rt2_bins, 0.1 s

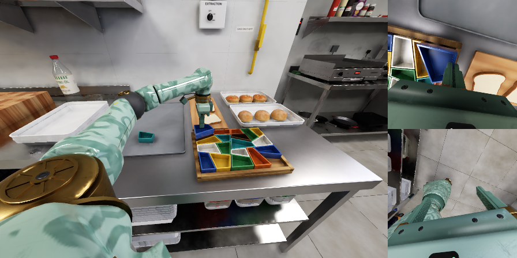R 348 -329 1087, 0 0 -100, -1 -100 0, 110. L 545 471 952, -1 -2 -100, 56 83 -2, 3. Base. Head 50 34. Camera 162 68 1300, 53 64 -56, 77 -64 0

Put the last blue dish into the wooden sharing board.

0 128 128 128 128 128 128 0 128 128 126 128 128 128 255 128 128 128 128 128
